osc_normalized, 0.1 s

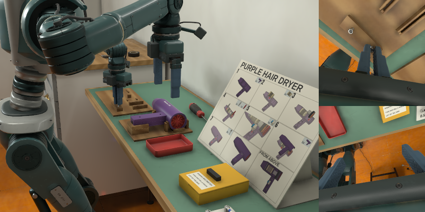R 287 -390 256, 0 0 -100, 0 -100 0, 110. L 291 152 36, 0 0 -100, 57 -82 0, 8. Base. Camera -47 -1270 543, 32 88 -34, 94 -34 0

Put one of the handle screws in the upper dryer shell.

[0.000, 0.000, 0.000, 0.000, 0.000, 0.000, -1.00, -0.001, -0.003, 0.056, 0.000, 0.000, 0.000, 1.00, 0.000, 0.000, 0.000]
